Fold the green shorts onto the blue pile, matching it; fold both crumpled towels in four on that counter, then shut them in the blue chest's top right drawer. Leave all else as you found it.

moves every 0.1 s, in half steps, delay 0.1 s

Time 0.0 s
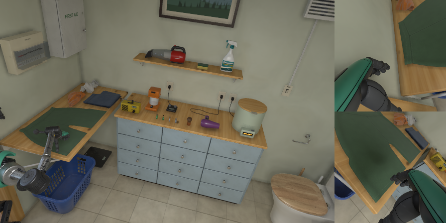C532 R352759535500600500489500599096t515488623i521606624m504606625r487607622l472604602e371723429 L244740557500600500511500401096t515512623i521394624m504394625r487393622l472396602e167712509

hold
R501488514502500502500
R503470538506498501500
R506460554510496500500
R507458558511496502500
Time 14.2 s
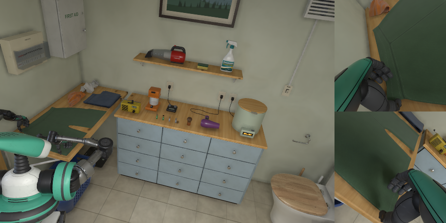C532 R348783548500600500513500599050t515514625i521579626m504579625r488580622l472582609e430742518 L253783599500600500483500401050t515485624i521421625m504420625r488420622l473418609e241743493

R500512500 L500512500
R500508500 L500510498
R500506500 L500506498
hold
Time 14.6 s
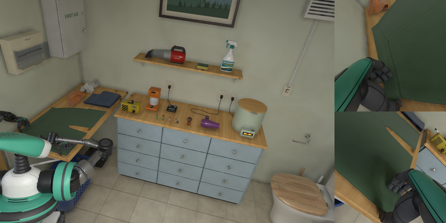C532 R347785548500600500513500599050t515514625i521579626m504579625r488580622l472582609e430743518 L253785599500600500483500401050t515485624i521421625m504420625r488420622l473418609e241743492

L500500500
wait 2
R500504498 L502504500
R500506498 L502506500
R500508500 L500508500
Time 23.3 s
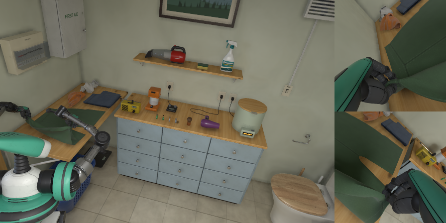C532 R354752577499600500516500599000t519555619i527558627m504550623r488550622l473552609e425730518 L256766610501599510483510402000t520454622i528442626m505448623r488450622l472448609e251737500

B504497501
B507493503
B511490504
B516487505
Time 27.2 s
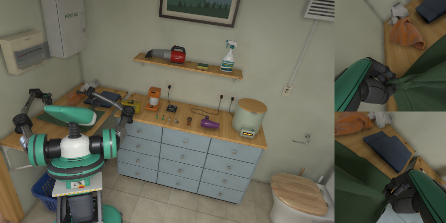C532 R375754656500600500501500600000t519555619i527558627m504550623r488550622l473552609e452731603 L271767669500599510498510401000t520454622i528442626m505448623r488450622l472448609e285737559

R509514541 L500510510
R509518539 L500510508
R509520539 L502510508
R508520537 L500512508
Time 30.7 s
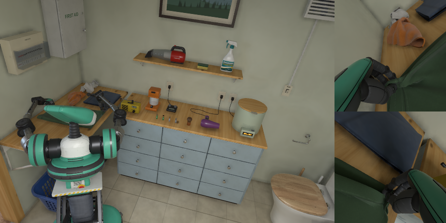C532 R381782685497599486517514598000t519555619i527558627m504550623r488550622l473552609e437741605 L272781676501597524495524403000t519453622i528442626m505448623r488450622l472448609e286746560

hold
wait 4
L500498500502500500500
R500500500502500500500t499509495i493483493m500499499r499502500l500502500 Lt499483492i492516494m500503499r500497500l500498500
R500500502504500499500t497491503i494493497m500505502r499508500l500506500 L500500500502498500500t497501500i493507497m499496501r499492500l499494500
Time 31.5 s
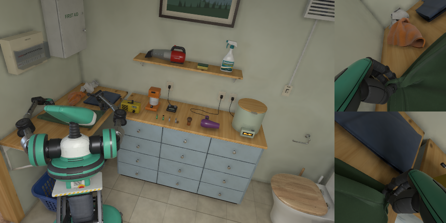C532 R381782685498599487517513598000t519555619i526559627m504551623r488550622l473553609e437741605 L272781677501597525495525403000t519453622i526441626m505448623r488450622l472447609e285747560

R502500502504500499500t496483506i495497499m500506503 L500500502504498499500t496510503i496502499m499495502r500492500l500494500
R502498502504500499500t496474506i497503499m500513503r501508499l500507500 L501498504t497517503i498497499m500489502r500492500l500491500
R501498504504500499500t495476506i497497498m500510503r500503500l500504500 L501498504504498501500t497512502i499500499m500494502r500497500l501496500
R501500504504500499500t497484502i499505499m500510501r500506500l500507500 L503498503t499511500i499494499m500489501r500493500l500493500
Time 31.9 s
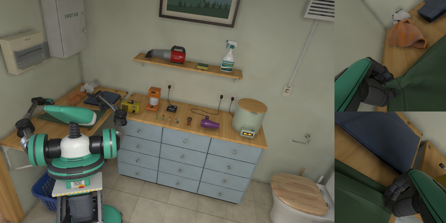C532 R382782686498600490517510598015t515531625i521559625m504561626r487559621l473561609e438741605 L272781678500596528497528404015t515469625i521440625m504439626r488440622l472438609e285747559

R501500504504500499500t500498500i500502500m500501500r500503501l500504500 L500500502t500501500i500498500m500497500r500497500l500497500
R501498504t501497499i501507500m500505499r500507500l500508500 L501498504502500500500t500504500i500493501m500495500r500493500l500493500
R501498506504500501500t501501499i500503500m500501499r500503500l500503500 L501496506504498499500t500501500i500497501m500499500r500497500l500496500
R501498506t500495500i500507500m500506500r500507500l500507500 L501498506504498499500t500507500i500493500m500494500r500492500l500492500
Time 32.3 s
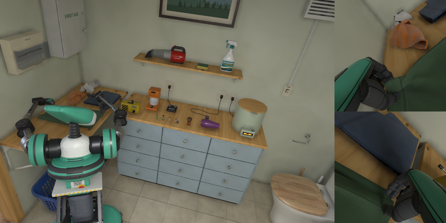C532 R382782688498600493517508598022t515528624i521565625m504566625r487565621l473568609e438741605 L272781679501596529497529404024t515472625i521434626m504433626r488434622l472432609e285747559

R501500506504502499500t500498500i500503500m500502500r500503500l500502500 L503498505t500501500i500499500m500500499r500499500l500499500
R499500506t500493500i500507500m500507500r500507500l500507500 L504498507504500499500t500506500i500495500m500495500r500495500l500495500
R502498508504500499500t500498500i500502500m500502500r500502500l500502500 L502496508t500501500i500499500m500499500r500499500l500499500
R502498508t500493500i500506500m500506500r500506500l500507500 L502498508502498502500t500507500i500493500m500493500r500493500l500493500
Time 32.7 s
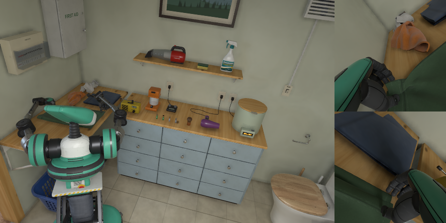C532 R382782690499600495517505598033t515523624i521571625m504571625r487572622l473574609e438741605 L272781681501595531498531405033t514477625i521429626m504429625r488429622l472427609e286748560

R502498508504500499500t500497500i500502500m500502500r500502500l500502500 L504496507504498501500t501501500i500499500m500499500r500499500l500499500
R502498510506498499500t500494500i500506500m500506500r500506500l500505500 L504496509506496501500t501506500i500494500m500494500r500494500l500494500
R503498514506498499500t500498500i500502500m500502500r500502500l500502500 L503496512508494500500t500501500i500499500m500499500r500499500l500499500
R504496518506498499500t500496500i500504500m500504500r500504500l500504500 L506494515510494500500t500505500i500496500m500496500r500496500l500496500
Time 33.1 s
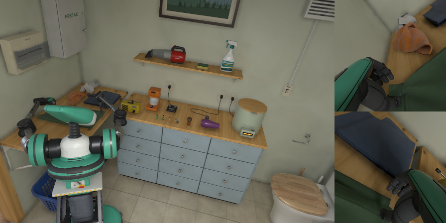C532 R383782692500600498516502599043t515518624i521576625m504576625r487577622l472578609e437742605 L273780683499594535500535406042t515481625i521424626m504424625r487424622l472422609e287748561

R505492521508498498500i500502500 L508490517510494500500t500501500i500499500m500499500r500499500l500499500
R505490521508498500500i500502500 L510488516510492500500t500503500i500497500m500497500r500497500l500497500
R504490519508498500500t500498500i500502500m500502500r500502500l500502500 L509486514511492502500i500499500m500499500l500499500
R504488516508498498500i500501500l500501500 L509484510511494502500t500503500i500498500m500498500r500498500l500498500
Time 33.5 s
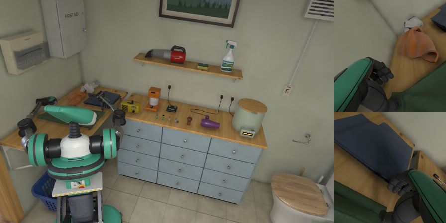C532 R383780697500600504515496599048t515515624i521579625m504579625r487579622l472581609e436741605 L275778687497591542505543410047t515484625i521422626m504422625r487421622l472420609e287748561

R500484510506496499500t500498500i500502500m500502500r500502500l500502500 L510480506510494500500
R498476500502494500500t500498500i500502500r500502500 L509472496502496500500t500503500i500497500m500497500r500497500l500497500
R496466493500492500500t500497500i500502500m500502500r500502500l500502500 L509462486492498500500t500501500m500498500r500498500
R495452487498490500500i500502500m500502500r500502500l500502500 L512452473487500499500t500503500i500497500m500497500r500497500l500497500
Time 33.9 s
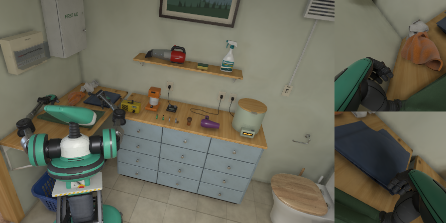C532 R383775698501600506510494599053t514513624i521581625m504581625r487581622l472583610e436739605 L277772686496590543508544410053t515487625i521420626m504420625r487419622l472417609e285746560

R496444481496490501500t501498500i500502500m500502500r500502500l500502500e510472498 L514446464487500499500t500502500
R493442477496488501500t501497500i500503500m500503500r500503500l500503500e512470497 L515444458487500499500t500504500i500497500m500497500r500497500l500497500
R490446476498488500500 L516450455487500499500
R490452474496482501500 L520456452485502499500r500498500
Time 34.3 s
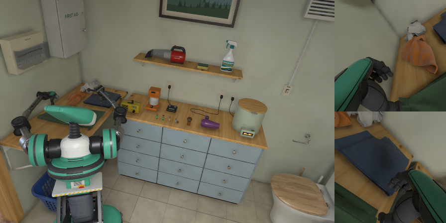C532 R381762692500600504500496600059t515510624i521584625m504584625r487585622l472587609e438734605 L281760676496594534509534406059t515491625i521416626m504416625r487416622l472413609e280740555

R491460471496474499500 L524462451485504499500e482472477
R490464467495472497500 L527466447485504497500e482472475
R488464464493472497500 L528466442483502498500
R487466460494470499500 L530470436484502500500
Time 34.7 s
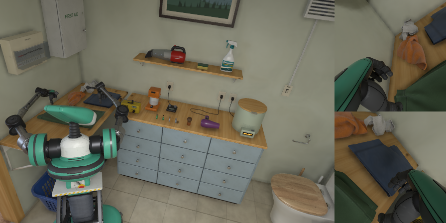C532 R379754685501600500479501598060t515509624i521584625m504584625r487585622l472587609e442731604 L286752664498597523507523403060t515491625i521416626m504416625r487415622l472413609e276734549

R486468458494470499500 L534472433484504500500
R485470454496472499500 L537472428483504498500
R484470450496472499500 L542472423483502498500
R483472444494470499500 L544476416483502498500e482480467
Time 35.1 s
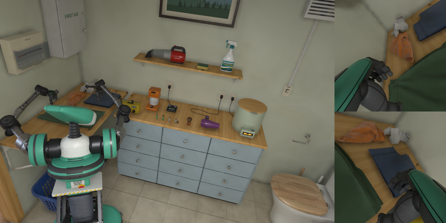C532 R375748674502600497458504591060t515509624i521584625m504584625r487585622l472587609e445730604 L295747647499599512506512401060t515491625i521416626m504416625r487415622l472413609e272732543

R483474442493472497500 L546478414484504500500
R482478440493472497500 L547484409482504500500
R483482442494472499500 L548486413483502498500
R490490463496484499500 L530492444489502498500
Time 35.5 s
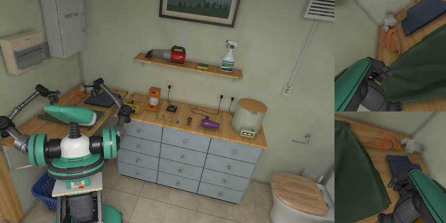C532 R372743662505600493440508580060t515509624i521584625m504584625r487585622l472587609e448729603 L305744628499600502504502400060t515491625i521416626m504416625r487415622l472413609e268729535

hold
L502500500
hold
hold
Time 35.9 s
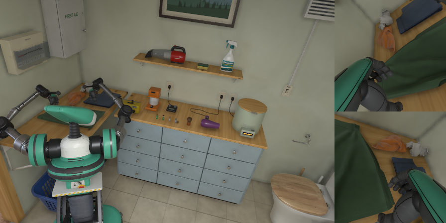C532 R372743662505600493440509580060t515509624i521584625m504584625r487585622l472587609e448729603 L305744628500600500504500400060t515491625i521416626m504416625r487415622l472413609e268729535

hold
R500498498 L502498498
R500498498
Re505494497
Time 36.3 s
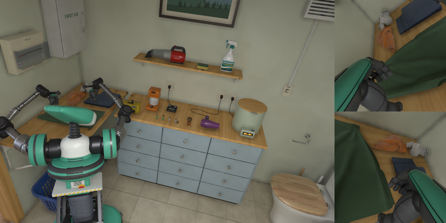C532 R371743661505600493440509580060t515509624i521584625m504584625r487585622l472587609e447729603 L305743627500600500504500400060t515491625i521416626m504416625r487415622l472413609e268729535

hold
hold
hold
R512496489504512501500
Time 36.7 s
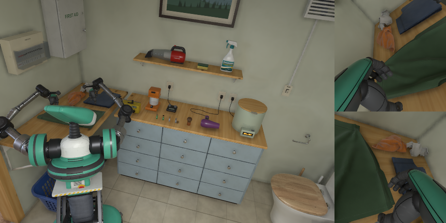C532 R372743661505600493441509580060t515509624i521584625m504584625r487585622l472587609e448728603 L305743627500600500504500400060t515491625i521416626m504416625r487415622l472413609e268729535

R522492479509526502500
R525488474509532502500
R525488474508534500500
R523492476508534500500
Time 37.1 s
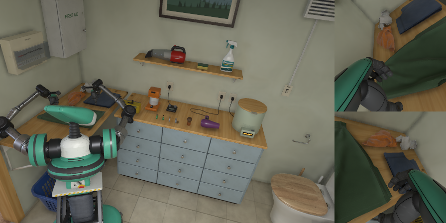C532 R377741656503600500463501593060t515509624i521584625m504584625r487585622l472587609e455728602 L305743627500600500504500400060t515491625i521416626m504416625r487415622l472413609e268729535

R523492476508534500500
R523492476508532500500
R525490474508532500500
R525490474506532501500e514482491
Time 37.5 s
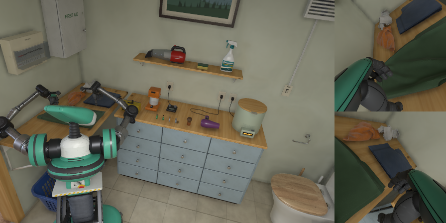C532 R382739651502600506487495599060t515509624i521584625m504584625r487585622l472587609e459727600 L305743627500600500504500400060t515491625i521416626m504416625r487415622l472413609e268729535

R523490476506532501500e510482491
R523490476508532500500
R523492476508532500500
R523490476508534500500e502478491
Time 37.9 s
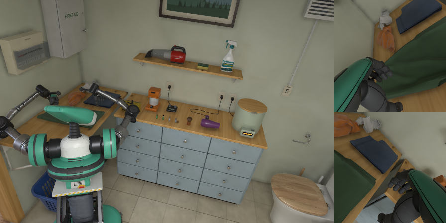C532 R388737646503599512512488599060t515509624i521584625m504584625r487585622l472587609e461724599 L305744627500600500504500400060t515491625i521416626m504416625r487415622l472413609e268729535

R523492474508534500500e506472488
R523490474508532500500e503468487
R521492477506530501500e501470487
R513494487504518501500e498480492
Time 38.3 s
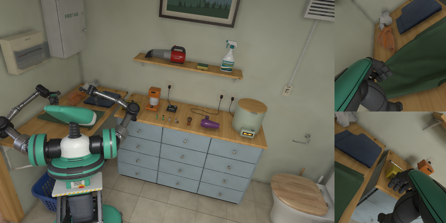C532 R393736641506598517534482592060t515509624i521584625m504584625r487585622l472587609e462717596 L305744627500600500504500400060t515491625i521416626m504416625r487415622l472413609e268729535

R503498495500506500500
hold
hold
hold
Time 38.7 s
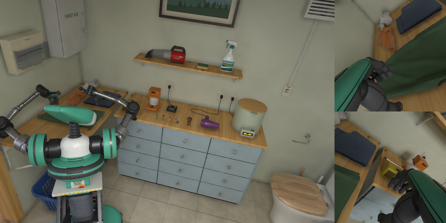C532 R393736641506599516535483592060t515509624i521584625m504584625r487585622l472587609e462716596 L305744627500600500504500400060t515491625i521416626m504416625r487415622l472413609e268729535

hold
B501497502
B502489509
B505479518
R507500503500500500500 B508468526
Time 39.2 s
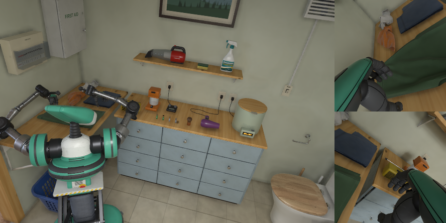C532 R392735643506598517533483593060t515509624i521584625m504584625r487585622l472587609e463716600 L305743627500600501507501400060t515491625i521416626m504416625r487415622l472413609e271729533

B510458534
B512450541
B514444547
B516440550
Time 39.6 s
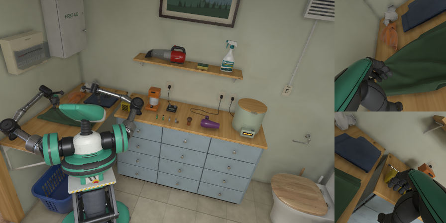C532 R394735655503598517519482597060t515509624i521584625m504584625r487585622l472587609e469716619 L310743627500600500520501402060t515491625i521416626m504416625r487415622l472413609e286729530

B516437552
R500502502 B516437552
B516440550
B515445545
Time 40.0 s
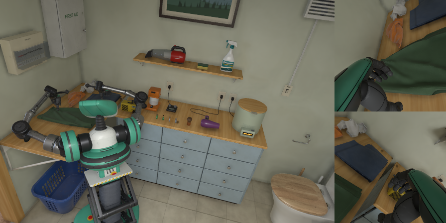C532 R394736667501598517506483598060t515509624i521584625m504584625r487585622l472587609e473716644 L314743628499600500534500406060t515491625i521416626m504416625r487415622l472413609e306729528

B512451540
B510459534
B507469526
B504480517
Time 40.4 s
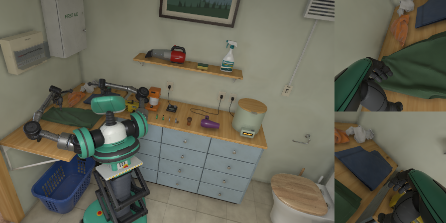C532 R392736677499599517495483598060t515509624i521584625m504584625r487585622l472587609e473716662 L317743629499600500544500410060t515491625i521416626m504416625r487415622l472413609e319729528

B502491507
hold
hold
hold
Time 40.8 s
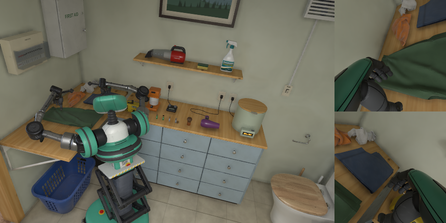C532 R391736676499598517494483598060t515509624i521584625m504584625r487585622l472587609e473716664 L317744628500600500544500410060t515491625i521416626m504416625r487415622l472413609e321729529

hold
R482510504498486498500t500498500i500502500m500502500r500502500l500501500e502494498 L507506505500494500500t500501500i500498500m500498500r500498500l501499500
R461520507497470497500l500502500e502494498 L510514506500488500500t500503500i500497500m500497500r500497500
R453522509498466498500t500497500i500503500m500503500r500503500l500502500e498506502 L510518508500484500500l500498500
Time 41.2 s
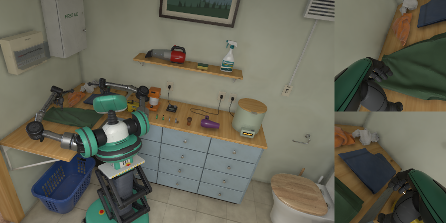C532 R387738677499599516484484597063t515508624i521585625m504586625r487586622l472589609e473715664 L318745629500600500548500412063t515492625i521415626m504414625r487413622l473412609e321728529

R453522509498466498500e495514505 L510516508500484500500t500503500i500497500m500497500r500497500l500498499
R453524509496464499500t500497500i500503500m500502500r500503500l501502499e493516506 L510516508500486500500l500498499
R453524509495464497500m500502500l500503499 L512516508500486500500t500503500i500497500m500497500r500497500l500497499
R455524508497464497500t500497500i500503500m500503500r500503500l500504499 L512516508500484500500l500499500
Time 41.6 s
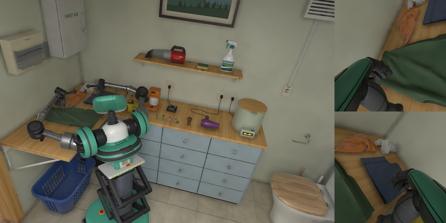C532 R375744679498599512455488589069t515505624i521589625m504589625r487590622l473590609e471719665 L321749631500600500559500419070t515496625i521411626m504411625r487410622l472408608e321729531

R453522509498464498500 L510516508500484500500t500503500i500497500m500497500r500497500l500498500
R453522509496466499500t500497500i500502500m500503500r500502500l500503499 L510516508500486500500l500498499
R453524509496466499500i500502500r500502500l500503499 L512516508500486500500t500503500i500497500m501497500r500497500l500497499
R453524509498464498500t500497500i500503500m500503500r500503500l500503499 L512516508500486500500
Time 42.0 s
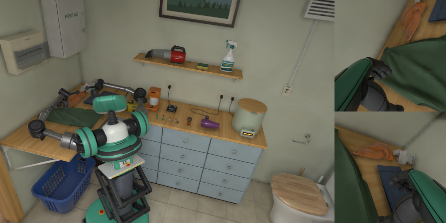C532 R366748681497600509436492577074t515502624i521591625m504592625r487592622l473593608e467723665 L323752633500600500567500426075t515498625i521408626m504408625r487407622l473408608e321729534

R453524509498464498500l500502499 L510516508500484500500t500503500i500497500m500497500r500497500l499495498
R453524509496466499500t500497500i500503500m500503500r500503500l500502499e477516499 L510516508500484500500
R452524507496466499500l500503499e475516498 L512518508500486500500t501503500i500497500m500497500r500497500l500497499
R452522507498464498500t500497500i500502500m500503500r500502500l499504498e464518496 L512518508500486500500
